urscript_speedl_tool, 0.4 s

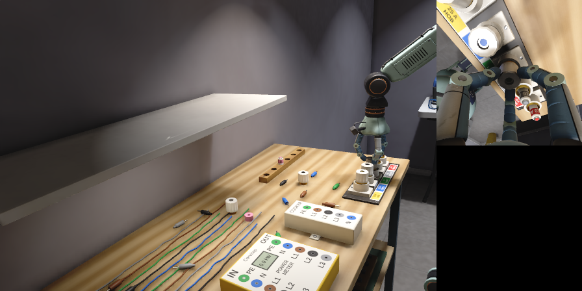R 491 431 1073, -1 100 0, 9 0 100, 29, tips 0 -23 146, 19 11 146, -19 13 145. Base. Camera 514, -3 30 95, 100 9 0

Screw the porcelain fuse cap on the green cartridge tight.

speedl(in_tool([0.000, 0.000, 0.001, 0.00, 0.00, 0.94]), a=5)
rq_move(229)
set_thumb([0.000, 0.000, 0.000])
set_index([0.000, 0.000, 0.000])
set_middle([0.000, 0.000, 0.000])
set_base([0.000, 0.000, 0.000])
